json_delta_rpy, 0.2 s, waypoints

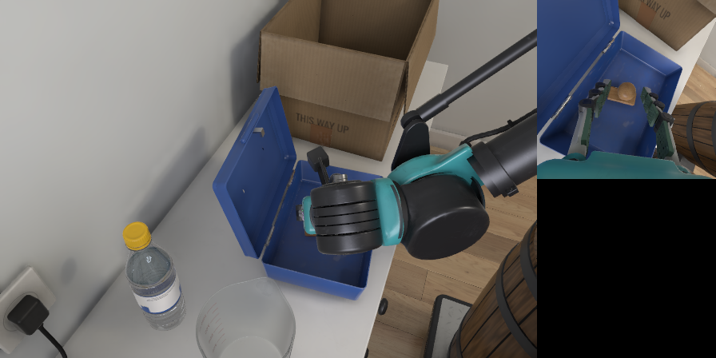R 13 556 870, 61 24 -75, 43 -90 6, 58. Camera -450 448 1436, 63 29 -72, 41 -91 -1

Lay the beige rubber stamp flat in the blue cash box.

{"arm": {"position": {"x": -0.6, "y": -1.0, "z": -0.2}, "rotation": {"roll": 6.5, "pitch": -6.4, "yaw": -3.0}, "grip": 0.15}}
